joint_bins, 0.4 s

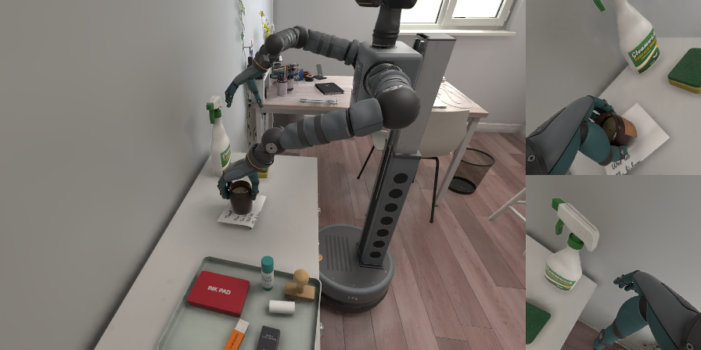R joints 104 11 -90 90 -113 85 -100, 499 45 1020, 0 0 -100, 100 0 0, 96, tips 15 -12 123, 21 106 124, 4 106 125, -13 107 122, -28 104 102. L joints -34 102 12 97 103 -30 -8, 447 384 885, 0 0 -100, -97 26 0, 56, tips 15 -13 124, 22 -82 125, 4 -84 125, -13 -78 121, -28 -79 109. Torso joints 698. Camera 295 984 1378, 12 -81 -57, -99 -14 -2

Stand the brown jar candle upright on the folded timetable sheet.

128 128 128 127 128 128 128 255 128 128 128 128 128 128 128 128 128 128 128 128 128 128 128 117 130 130 127 130 137 127 109 128 128 128 128 128 128 128 128 128 128 128 128 128 128 128 128
